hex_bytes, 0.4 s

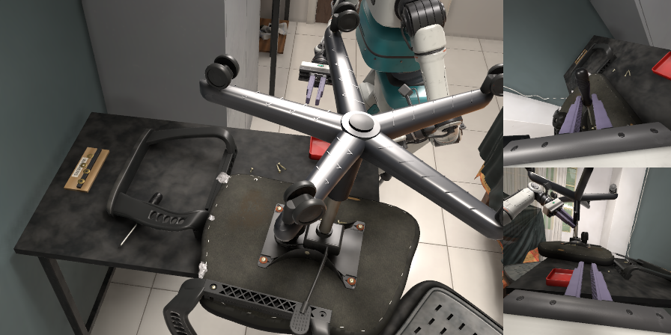R 208 1001 1276, -23 0 -97, -97 0 23, 18. L 224 873 910, -86 51 6, 41 60 69, 24. Base. Camera 1845, 1 72 70, 100 -2 0

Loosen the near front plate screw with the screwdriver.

800800800800800800DC787E6BD90A8CC893428FFF800800800
